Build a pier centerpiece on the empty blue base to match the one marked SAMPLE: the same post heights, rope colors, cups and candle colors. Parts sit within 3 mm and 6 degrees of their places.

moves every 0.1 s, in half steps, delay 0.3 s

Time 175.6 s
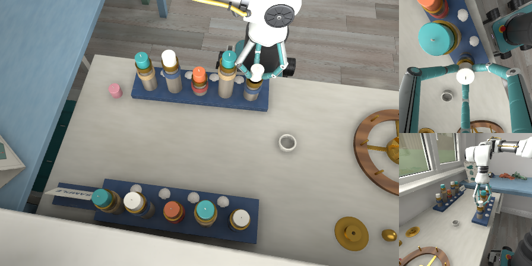C568 R532659358501600500590500544029t500479698i518511698m481511699e445572365

R503514502
R503510502
Ri476484490m525482488
hold
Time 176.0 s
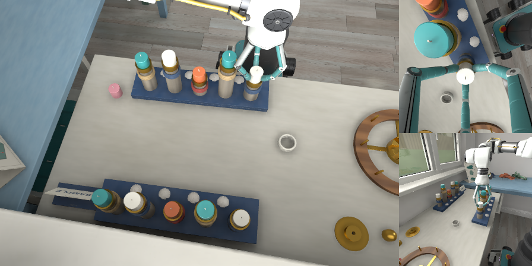C568 R532662358500600500590500544029t500479698i518511698m481511699e445573365

hold
R502500501500498500500t500514496i482489493m519487492
Rt500505499i494496498m507495498
Rt500499500i500501500m499500500
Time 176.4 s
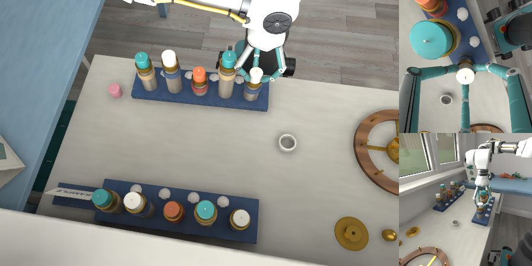C568 R532663358500600500590500544029t500479698i518510698m481511698e446574365

Ri501501500m499501500
R502498501500502500500t500499500i501501500m499501500
R502494501t500498500i502501500m499501500
R503486502t500494500i505503500m495503500
R503472502t500492500i506503500m494503500
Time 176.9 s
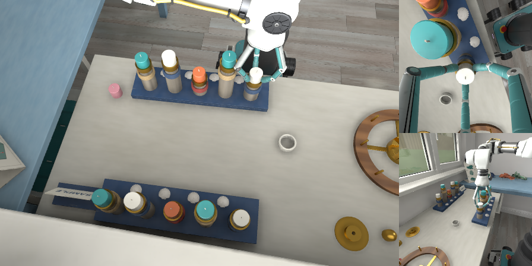C568 R532663358501600500589500545033t500477699i520512698m479512699e445574365

R503444502t500494501i505503501m495503501e495466511
R502416501i503502501
R500390496
R501376491501500503500m499500500
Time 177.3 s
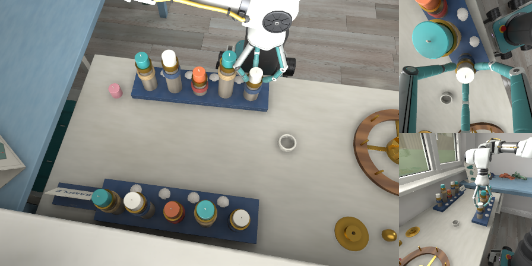C568 R532661358501600500590499544045t500471699i525514698m475515699e445574365

R500370478i501500500
R499374471
R499390471
R498414473t500499500
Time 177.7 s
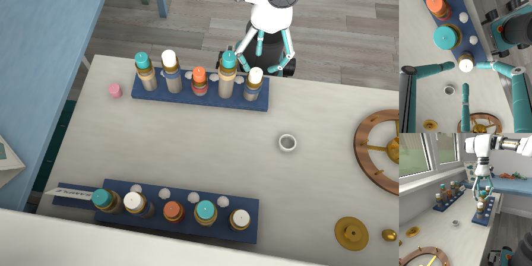C568 R532646357501600500590500544051t500468700i527516699m472516700e445565367

R500446481
R501474487
hold
hold
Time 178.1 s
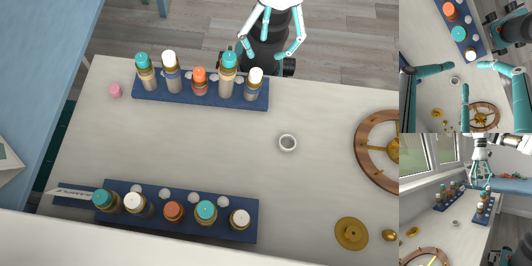C568 R532628353500600500590500544052t500468700i528516699m472516700e445557369

hold
hold
hold
hold
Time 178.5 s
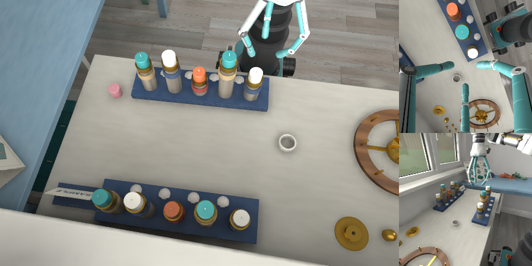C568 R531625351500600500590500544052t500467700i528516699m472516700e446556369

hold
hold
hold
hold
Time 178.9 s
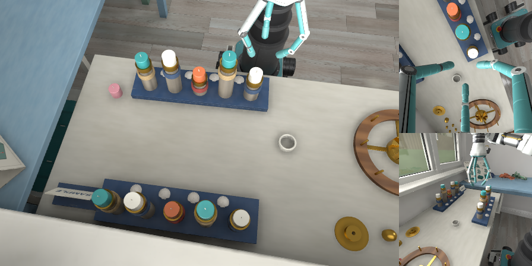C568 R531625351500600500590500544052t500467700i528516699m472516700e446556369

hold
hold
hold
hold
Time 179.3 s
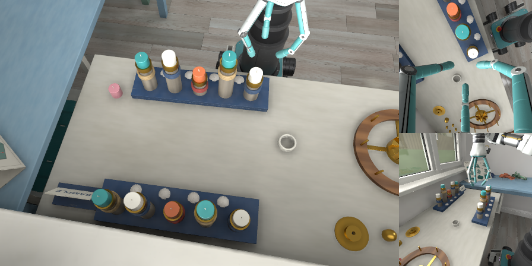C568 R531625351500600500590500544052t500467700i528516699m472516700e446556369

done
